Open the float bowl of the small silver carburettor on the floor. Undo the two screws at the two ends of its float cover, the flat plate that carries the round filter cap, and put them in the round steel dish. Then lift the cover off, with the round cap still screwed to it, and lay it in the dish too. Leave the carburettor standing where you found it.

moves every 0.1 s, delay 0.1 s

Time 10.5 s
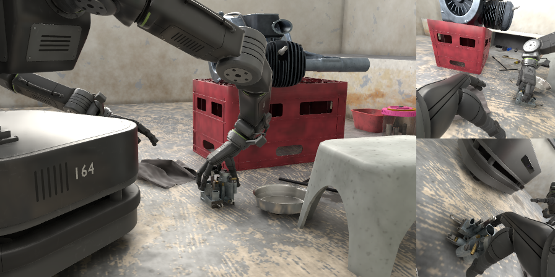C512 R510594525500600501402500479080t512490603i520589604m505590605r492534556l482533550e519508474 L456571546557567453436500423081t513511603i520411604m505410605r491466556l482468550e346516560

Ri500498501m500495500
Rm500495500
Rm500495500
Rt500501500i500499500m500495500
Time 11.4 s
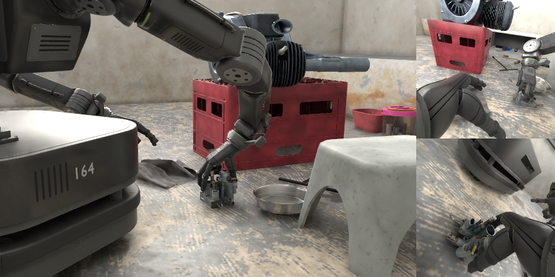C512 R510594525500600501402500478071t513499605i520584606m505582605r492534554l482533548e519508474 L456571546557567453436500423081t513511603i520411604m505410605r491466556l482468550e346516560

Rt500517501i499485501m500483498r500500498l501500498
Rt499515501i498482502r500500498
Ri498484501r500500498l500500498
Rt499516501i499489501m501484499r500500498l500500498
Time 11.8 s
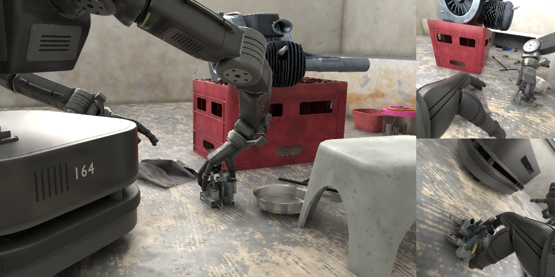C512 R509594525499600501402499479066t513501606i521581606m503580605r492534551l482533546e519508474 L456571546557567453436500423081t513511603i520411604m505410605r491466556l482468550e346516560

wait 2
R496495500500505499500t498516501i498489501m502485499r500500498l500501498
R493491501500511499500
R491489502500522499500
R490490503500530499500m502488499r500501498l500501499
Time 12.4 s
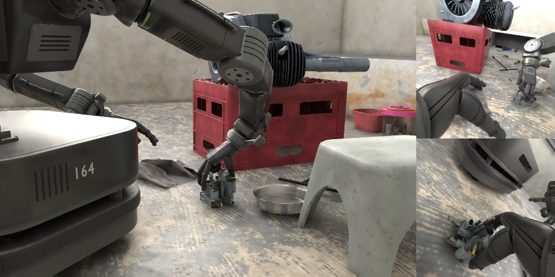C512 R509593525500600500401500483065t513501606i522580606m504577605r492534550l482534544e520508472 L456571546557567453436500423081t513511603i520411604m505410605r491466556l482468550e346516560

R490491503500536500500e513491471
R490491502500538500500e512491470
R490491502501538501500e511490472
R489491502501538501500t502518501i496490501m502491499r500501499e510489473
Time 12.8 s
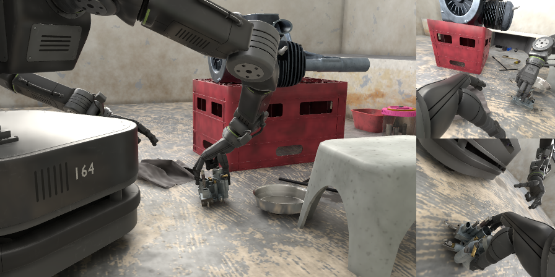C512 R505591526501600500402501521064t511500606i522580606m504576606r492535548l482535543e524505463 L456571546557567453436500423081t513511603i520411604m505410605r491466556l482468550e346516560

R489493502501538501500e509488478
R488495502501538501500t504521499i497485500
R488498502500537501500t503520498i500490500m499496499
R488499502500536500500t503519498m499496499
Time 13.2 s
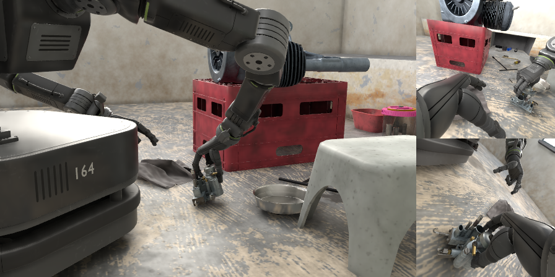C512 R502588527501600500421501561053t510505606i518574606m506567605r492536547l482535543e528501455 L456571546557567453436500423081t513511603i520411604m505410605r491466556l482468550e346516560

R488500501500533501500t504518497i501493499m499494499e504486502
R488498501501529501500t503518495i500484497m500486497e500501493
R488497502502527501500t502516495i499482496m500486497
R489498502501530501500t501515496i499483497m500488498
